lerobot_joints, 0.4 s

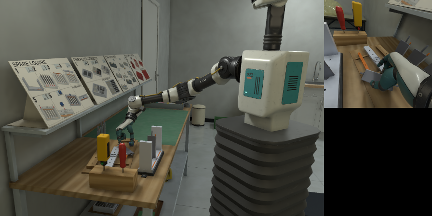R joints 3 62 60 114 -63 -46, 373 -553 72, 2 45 -89, 98 15 10, 33, tips 15 14 124, 15 79 126, 6 44 74, -10 41 66, -21 39 60. Torso joints 449. Base. Camera 838 647 580, -48 -85 -23, -87 49 2
{"j1.pos": 2.7, "j2.pos": 62.4, "j3.pos": 59.5, "j4.pos": 114.3, "j5.pos": -62.9, "j6.pos": -46.2, "grip.pos": 34, "thumb_x.pos": 15.1, "thumb_y.pos": 13.8, "thumb_z.pos": 124.4, "index_x.pos": 14.9, "index_y.pos": 79.4, "index_z.pos": 125.8, "middle_x.pos": 5.9, "middle_y.pos": 43.6, "middle_z.pos": 74.0, "ring_x.pos": -9.5, "ring_y.pos": 40.7, "ring_z.pos": 65.9, "little_x.pos": -21.3, "little_y.pos": 39.2, "little_z.pos": 59.9, "t1.pos": 448.7, "forward.pos": 0.0, "left.pos": 0.0, "turn_left.pos": 0.0}

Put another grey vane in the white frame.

{"j1.pos": 2.6, "j2.pos": 62.5, "j3.pos": 59.7, "j4.pos": 114.3, "j5.pos": -62.8, "j6.pos": -46.0, "grip.pos": 34, "thumb_x.pos": 15.2, "thumb_y.pos": 13.9, "thumb_z.pos": 124.4, "index_x.pos": 15.6, "index_y.pos": 79.4, "index_z.pos": 125.9, "middle_x.pos": 5.7, "middle_y.pos": 43.9, "middle_z.pos": 73.8, "ring_x.pos": -9.5, "ring_y.pos": 40.7, "ring_z.pos": 65.9, "little_x.pos": -21.1, "little_y.pos": 39.2, "little_z.pos": 59.9, "t1.pos": 448.7, "forward.pos": -0.1, "left.pos": 0.0, "turn_left.pos": 0.0}
